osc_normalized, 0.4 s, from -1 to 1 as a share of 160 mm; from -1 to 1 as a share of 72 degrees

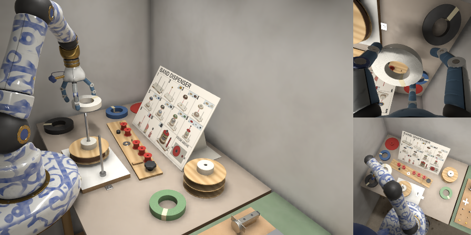R 347 399 153, 3 -3 -100, 31 95 -2, 118, tips 0 -76 147, 45 26 148, -63 38 146. Base. Camera 55 -776 676, 50 74 -46, 84 -54 4

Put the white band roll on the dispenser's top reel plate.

[-0.148, -0.448, 0.331, 0.000, -0.001, -0.039, -0.45, 0.000, 0.000, 0.000, 0.000, 0.000, 0.000, 0.000, 0.000, 0.000, 0.000, 0.000, 0.000]
